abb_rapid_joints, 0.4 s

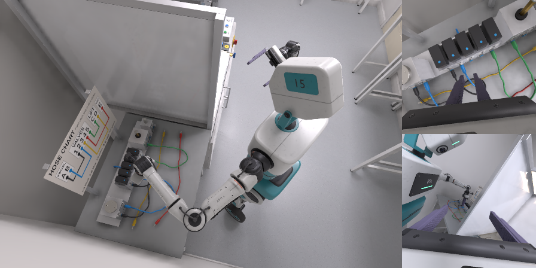R joints 29 31 25 123 -58 92 -44, 341 -171 353, 11 99 -7, 92 -8 39, 128. L joints 66 86 -59 91 -97 83 18, 447 567 95, 24 7 -97, 24 -97 -2, 28. Torso joints 391. Base. Camera 8 609 1243, 30 -33 -89, -72 -69 1
T_ROB_R: MoveAbsJ [28.9,31.4,24.9,123.2,-58.3,92.4,-43.5], vmax, fine, tool0;
T_ROB_R: g_MoveTo 128.0;
T_ROB_L: MoveAbsJ [66.3,86.4,-59.5,91.0,-96.7,83.5,17.8], vmax, fine, tool0;
T_ROB_L: g_MoveTo 28.4;
Set_torso [391.4];
Set_base [0.0,0.0,0.0];

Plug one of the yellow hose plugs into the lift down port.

T_ROB_R: MoveAbsJ [28.4,31.1,25.0,123.3,-58.4,92.5,-43.9], vmax, fine, tool0;
T_ROB_L: MoveAbsJ [68.7,82.7,-60.4,97.9,-96.0,83.5,10.9], vmax, fine, tool0;
Set_torso [394.0];
Set_base [-0.1,0.0,0.0];
